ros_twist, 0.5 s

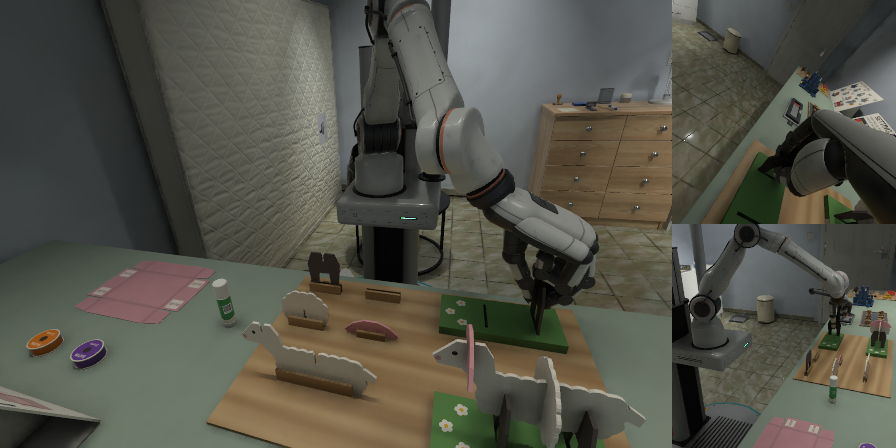R 569 354 82, -2 7 -100, 3 100 7, 0, tips 22 57 176, 34 76 178, 9 76 177, -14 60 80, -31 59 72. Base. Camera 1086 197 442, -85 -29 -43, -29 95 -7

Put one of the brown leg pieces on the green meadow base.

twist: {linear: {x: 0.001, y: 0.001, z: -0.013}, angular: {x: -0.03, y: 0.00, z: 0.00}}
gripper: {position: 0.000}
thumb: {thumb_x: 0.000, thumb_y: 0.000, thumb_z: 0.000}
index: {index_x: 0.000, index_y: 0.000, index_z: 0.000}
middle: {middle_x: 0.000, middle_y: 0.000, middle_z: 0.000}
ring: {ring_x: 0.000, ring_y: 0.000, ring_z: 0.000}
little: {little_x: 0.000, little_y: 0.000, little_z: 0.000}
cmd_vel: {linear: {x: 0.000, y: 0.000}, angular: {z: 0.000}}
